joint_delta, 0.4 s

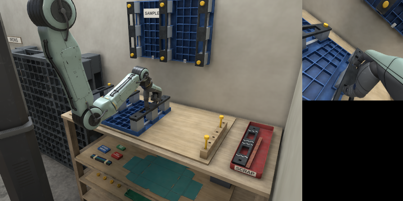R joints -15 4 111 4 -78 -6, 563 165 914, 0 -1 -100, 93 37 -1, 46, tips 19 12 149, 20 100 150, 8 54 76, -13 52 67. Torso joints 729. Base. Camera -75 -790 1447, 51 76 -40, 83 -56 -3

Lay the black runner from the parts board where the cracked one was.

R498495475498522499485t503537493i504464493m500500500r500499500 B500500500
